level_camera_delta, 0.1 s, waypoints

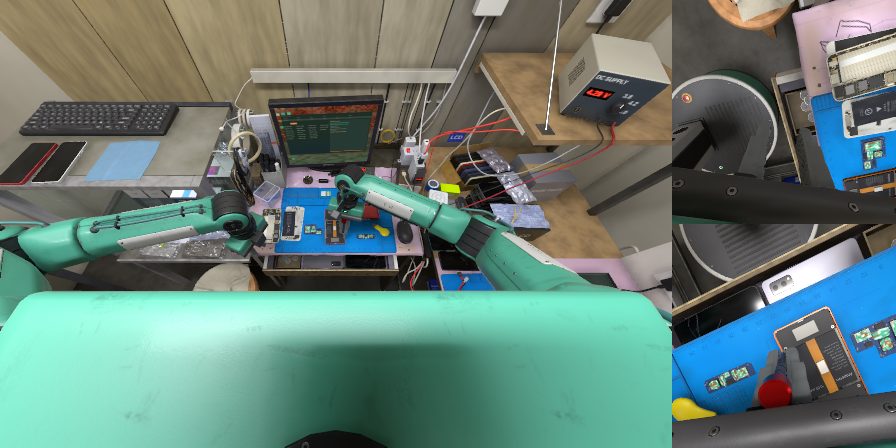R 29 701 377, -6 96 -27, -97 1 25, 6. L -236 629 273, -1 100 0, 42 1 91, 27. Base. Head 0 60. Camera 766, 0 87 50, 100 0 0

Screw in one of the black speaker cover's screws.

R497499499500419502494 L500500500500500500500 B500500500 E498499
